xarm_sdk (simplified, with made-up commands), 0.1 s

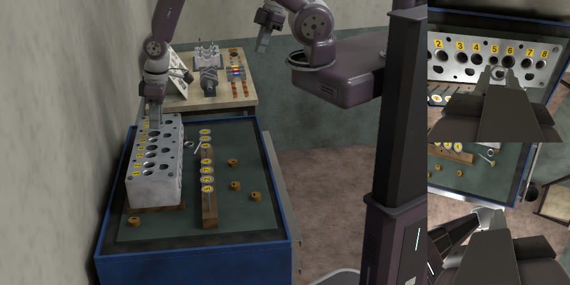R 344 160 272, 2 40 -92, 100 -4 0, 0. L 283 560 165, 7 13 -99, 85 -53 -1, 36. Base. Camera -853 950 736, 78 -39 -48, -48 -87 -8
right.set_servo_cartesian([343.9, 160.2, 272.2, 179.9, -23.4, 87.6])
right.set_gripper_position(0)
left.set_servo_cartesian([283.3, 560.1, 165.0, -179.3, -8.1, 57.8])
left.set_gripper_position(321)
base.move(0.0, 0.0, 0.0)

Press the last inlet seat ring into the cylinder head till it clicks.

left.set_servo_cartesian([311.2, 563.1, 145.3, -179.7, -9.7, 57.8])
left.set_gripper_position(0)
